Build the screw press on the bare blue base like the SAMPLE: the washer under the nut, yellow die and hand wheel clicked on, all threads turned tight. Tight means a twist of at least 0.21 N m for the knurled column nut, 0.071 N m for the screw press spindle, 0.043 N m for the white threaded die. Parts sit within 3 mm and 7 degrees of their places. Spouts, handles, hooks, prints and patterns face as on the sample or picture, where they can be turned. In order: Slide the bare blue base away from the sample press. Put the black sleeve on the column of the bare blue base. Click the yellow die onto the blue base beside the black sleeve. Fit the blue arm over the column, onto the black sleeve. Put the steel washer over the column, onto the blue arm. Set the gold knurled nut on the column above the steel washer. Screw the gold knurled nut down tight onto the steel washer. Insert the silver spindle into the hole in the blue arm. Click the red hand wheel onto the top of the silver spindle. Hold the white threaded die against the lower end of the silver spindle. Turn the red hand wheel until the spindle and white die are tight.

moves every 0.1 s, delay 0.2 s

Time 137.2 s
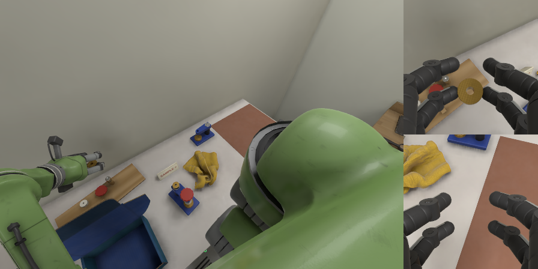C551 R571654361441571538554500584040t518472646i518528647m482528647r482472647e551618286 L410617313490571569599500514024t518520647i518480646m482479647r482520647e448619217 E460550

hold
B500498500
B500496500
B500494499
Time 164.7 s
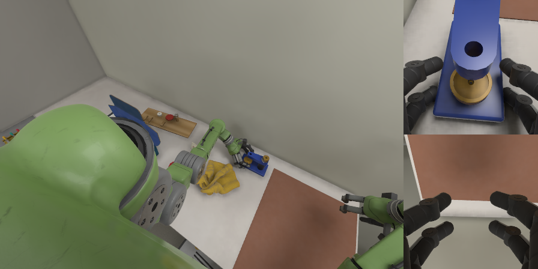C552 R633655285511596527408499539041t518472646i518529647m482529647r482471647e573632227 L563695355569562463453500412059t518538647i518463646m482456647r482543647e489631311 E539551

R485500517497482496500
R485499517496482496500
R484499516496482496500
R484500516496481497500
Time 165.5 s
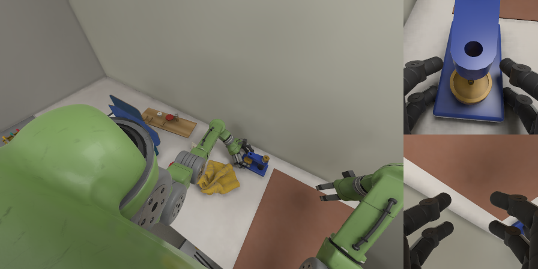C552 R620655300509597522402513484041t518472646i518529647m482529647r482471647e571631235 L563695355569562463453500412059t518538647i518463646m482456647r482543647e489631311 E539551

R482499516496481498500
R482499516496482498500
R482500517497482498500
R481500517497481498500
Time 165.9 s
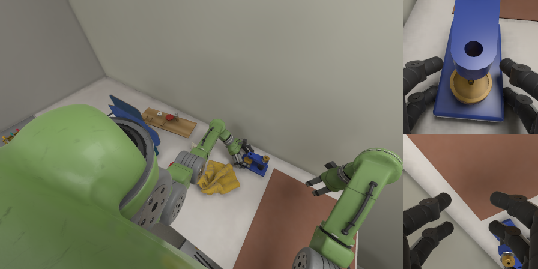C552 R612655308507598518411514457041t518472646i518529647m482529647r482471647e570630241 L563695355569562463453500412059t518538647i518463646m482456647r482543647e489631311 E539551

R481500517496481498500
R481500517496481498500
R481499517497482498500e496491513
R481499517497482499500e495488512 Le500500501
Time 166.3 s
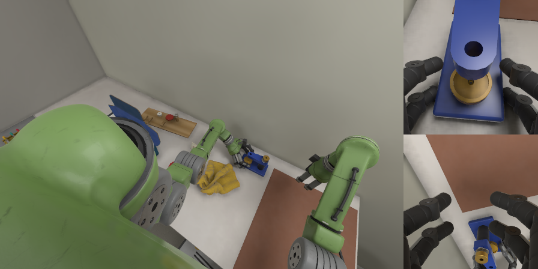C552 R605656316506599514427514433041t518472646i518529647m482529647r482471647e568628247 L563695355569562463453500412059t518538647i518463646m482456647r482543647e489631311 E539551

R480499517497481499500e496490513
R480499517497481499500e496494515
R481499517497481499500e496495517 Le501500501
R481499517497481500500
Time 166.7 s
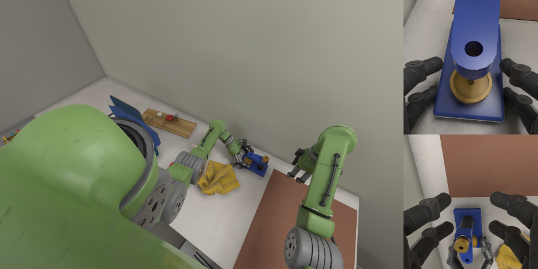C552 R596656323505599510448511415041t518472646i518529647m482529647r482471647e566624252 L563696355569562464453500412060t518538647i518463646m482456647r482543647e489632311 E539551

R480500517497481500500
R481500517498481500500
R481499517498481500500
R480499516498482500500
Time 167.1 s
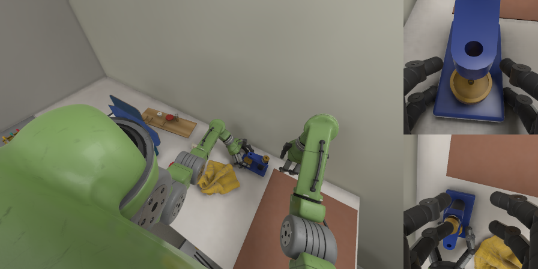C552 R588656331503600506474507404041t518472646i518529647m482529647r482471647e564621259 L563695355569562463453500412060t518538647i518463646m482456647r482543647e489632311 E539551

R481499516498482500500
R482501515498481501500
R484503514498481501500
R486507512498484501500
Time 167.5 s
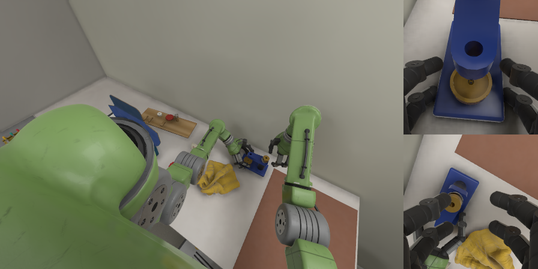C552 R580656338501600503502503400041t518472646i518529647m482529647r482471647e561618266 L563695355569562463453500412060t518538647i518463646m482456647r482543647e489632311 E539551

R488511510499488500500
R491514506500494500500
R495514502500498500500
R499509499
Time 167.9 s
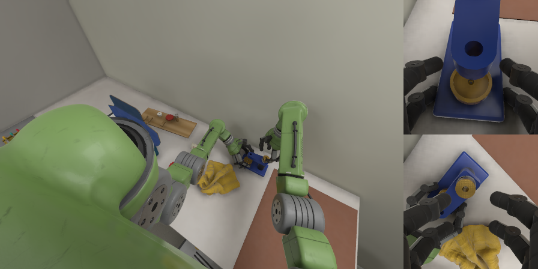C552 R574661344500600500523500403041t518472646i518529647m482529647r482471647e559616270 L563695355569562463453500412060t518538647i518463646m482456647r482543647e489632310 E539551

R500503498
hold
hold
hold
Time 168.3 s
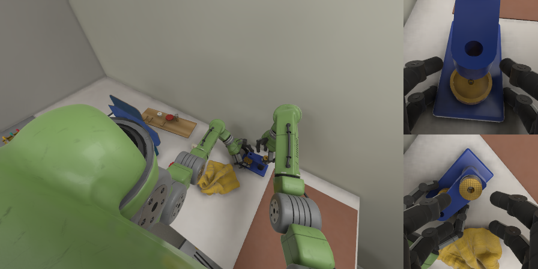C552 R574664344500600500524500403041t518472646i518529647m482529647r482471647e559617270 L563695355569562463453500412060t518538647i518463646m482456647r482543647e489632310 E539551

hold
R500499498
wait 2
R500504498t500501500i500498500m500498500r500502500
R500510499t500503499i500495499m500495499r500505499
R501514499t500501500i500498500m500498500r500502500
R501515499t500503499i500495499m500495499r500505499
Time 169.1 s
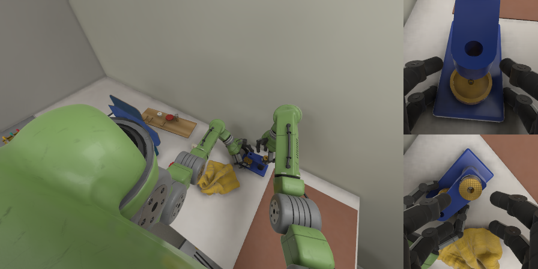C552 R574665344500600500524500403039t518472646i518528647m482528647r482472647e559618270 L563695355569562463453500412060t518538647i518463646m482456647r482543647e489632311 E539551

R500513498t500500501i500501501m500501501r500499501
R499510498t500501501i500498501m500498501r500502501
R499505498t500503501i500496501m500496501r500504501
R500501498t500505500i500495500m500495500r500505500
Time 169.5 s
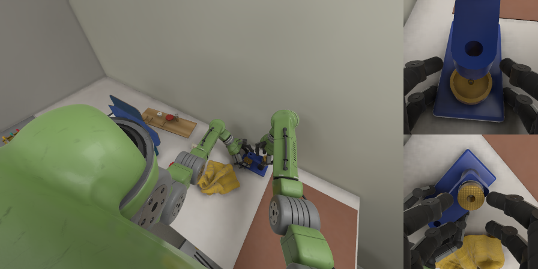C552 R574672344500600500524500403034t518474646i518525646m482525646r482475646e559620269 L563695355569562463453500412060t518538647i518463646m482456647r482543647e489632310 E539551

Rt500506500i500494500m500494500r500506500
Rt500505500i500499500m500495500r500505500
Rt500503499i500494498m500495498r500505498
Rt500507497i500488495m500491496r500509496
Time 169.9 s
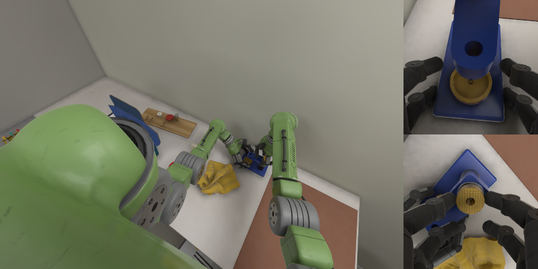C552 R574673344500600500524500403027t518478647i518522647m482520647r482480647e559620269 L563695355569562463453500412060t518538647i518463646m482456647r482543647e489632311 E539551

Rt500510495i500482493m500487494r500513494
Rt500510496i500484494m500490496r500510496
Rt500511497i500483495m500493498r500507498
R500499500500504500500t500511497
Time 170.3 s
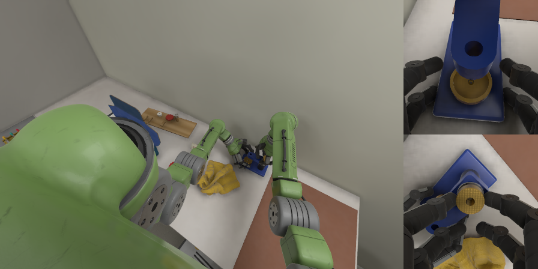C552 R574673344500600500524500403025t518479646i518520646m482509643r482491643e559620269 L563695355569562463453500412060t518538647i518463646m482456647r482543647e489632310 E539551

R499499503500524500500
R499499506501546500500
R501499507501557500500
R503499507500560500500
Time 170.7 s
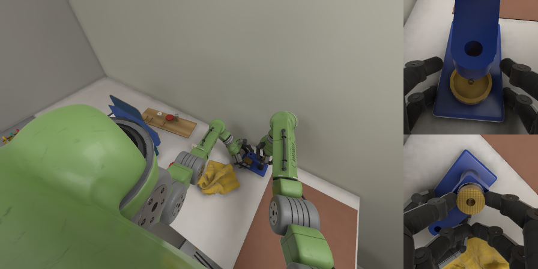C552 R574673345500600500500500400025t518480646i518521647m482507642r482493642e559618270 L563695355569562463453500412060t518538647i518463646m482456647r482543647e489632311 E539551

R505499506500560500500
R506499505500559499500
R507499503500559499500
R509499501501559500500
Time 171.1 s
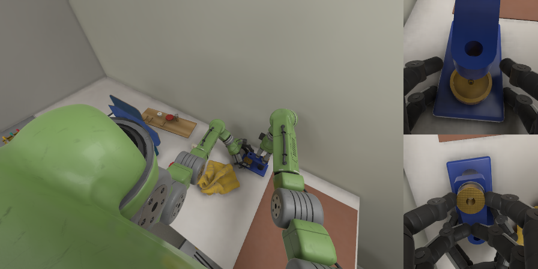C552 R575673349500600500423500436025t518480647i518521647m482507642r482493642e560613273 L563695355569562463453500412060t518538647i518463646m482456647r482543647e489632311 E539551

R509499500501560500500e506496502 Le501498502
R509499498500560500500
R508499496500559500500
R507499494500559499500
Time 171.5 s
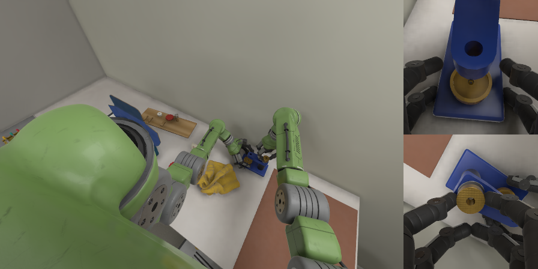C552 R579673350500600500402500518025t518480647i518520647m482507642r482493642e563610274 L563695355569562463453500412060t518538647i518463646m482456647r482543647e489631311 E539551

R506499492500560499500
R505499490501560500500e502503493
R503499490501559500500e502505492
R501500489500559500500e500503494 Le500501501
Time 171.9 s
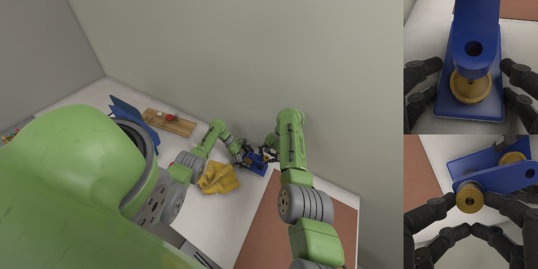C552 R582673348500600500452500587025t518479647i518520647m482507642r482493642e563610272 L563695355569562463453500412060t518538647i518463646m482456647r482543647e489631311 E539551

R499500489500559500500e499502494
R497499490500560500500e499502495
R495499491500560500500e498499494 Le501502501
R493500492500560500500e497498496
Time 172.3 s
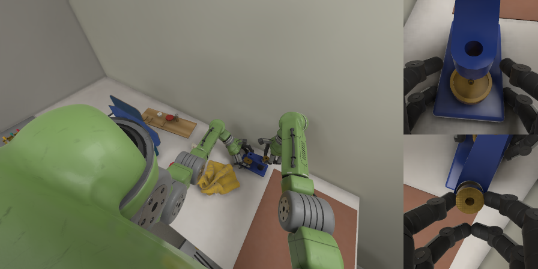C552 R582674344500600500536500593025t518479647i518520647m482507642r482493642e563613268 L563696355569562463453500412060t518538647i518463646m482456647r482543647e489632311 E539551

R492499493500559500500
R491499495500559500500
R491500497500560500500
R490499499500560500500
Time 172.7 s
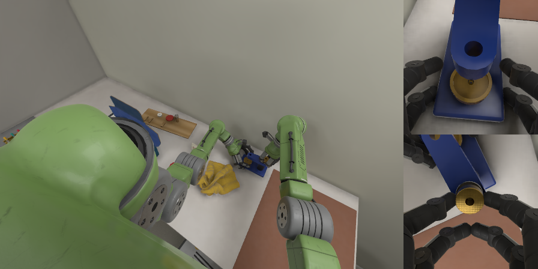C552 R580674341500600500595500532025t518479647i518520647m482507642r482493642e561613265 L563697355569562463453500412060t518538647i518463646m482456647r482543647e489633311 E539551

R491499501500559500500
R492500503500555500500t500509497i500488496m500498499r500502499
R495499502500535500500t500503499i500496499m500499500r500501500
R498499500500513500500t500499500i500501500m500501500r500499500
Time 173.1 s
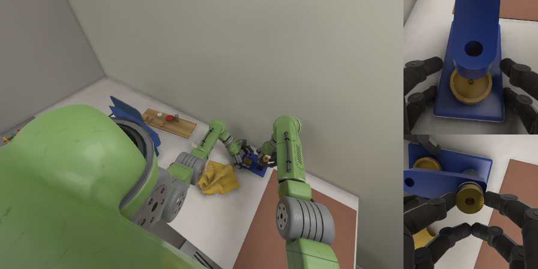C552 R576674342500600500585500448025t518479647i518520647m482507642r482493642e560608266 L563697355569562463453500412060t518538647i518463646m482456647r482543647e489633311 E539551

Rt500498500
Rt500498500i500501500m500502500r500498500
Rt500497500i500502500m500503500r500497500
Rt500495500i500505499m500509501r500491501
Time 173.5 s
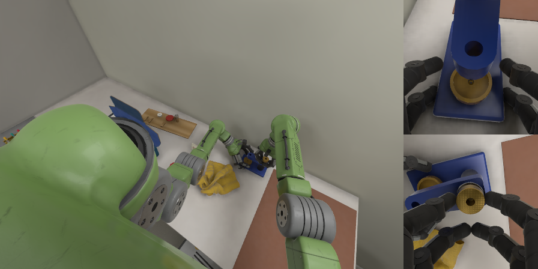C552 R575674342500600500573500431029t518477647i518522647m482508643r482492643e559608266 L563697355569562463453500412060t518538647i518463646m482456647r482543647e489633311 E539551

Rm500514503r500486503
Rt500498499m500514503r500486503
Ri500501500m500510503r500490503
Rt500501500m500506501r500494501
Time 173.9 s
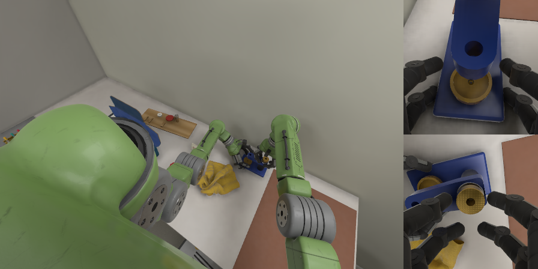C552 R575674342500600500573500431038t518473647i518527646m482520645r482480645e559608266 L563697355569562463453500412060t518538647i518463646m482456647r482543647e489633311 E539551

Rm500503501r500497501
hold
Rr500499500
Rm500501500r500499500
R500499498500497500500
R502499496500478500500e501507499
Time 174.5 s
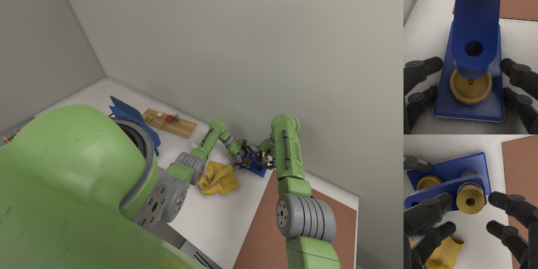C552 R575674342500600500573500431037t518473647i518527647m482526647r482474646e559608266 L563697355569562463453500412060t518538647i518463646m482456647r482543647e489633311 E539551

R505499495500457500500e503511498 Le500502500
R508500495500446500500
R509499497500444500500
R508499499500445500500
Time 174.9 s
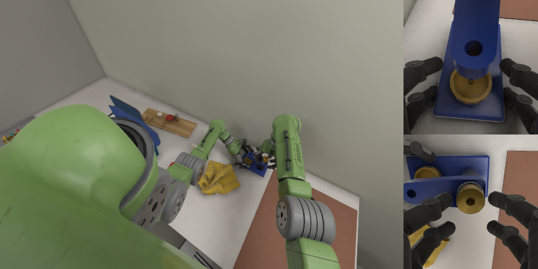C552 R577673341500600500595500467037t518474647i518527647m482527647r482474646e560610265 L563696355569562463453500412060t518538647i518463646m482456647r482543647e489633310 E539551

R508499500500445500500
R508499502500444500500
R507499504500444500500
R505499505500444500500
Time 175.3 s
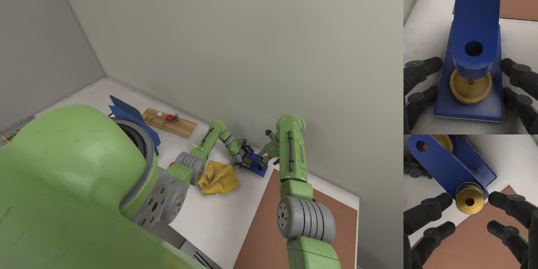C552 R580674341500600500588500547037t518474647i518527647m482527647r482474646e562612266 L563696355569562463453500412060t518538647i518463646m482456647r482543647e489633310 E539551

R503499506500444500500
R502499507500445500500e503501510 Le501498502
R501499507500445500500
R499499507500444501500
